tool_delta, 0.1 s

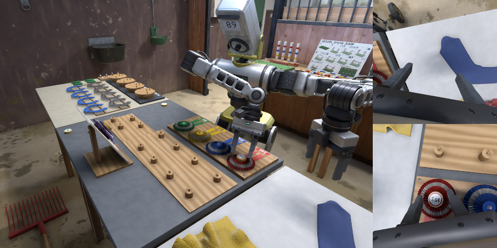R 201 471 701, -24 90 -37, -83 0 55, 52. L 394 406 541, 0 100 -1, 23 -1 -97, 95. Base. Camera 537, 0 45 89, 100 0 0

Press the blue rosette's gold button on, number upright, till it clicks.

R505513487500499500500 L500500500 B500500500
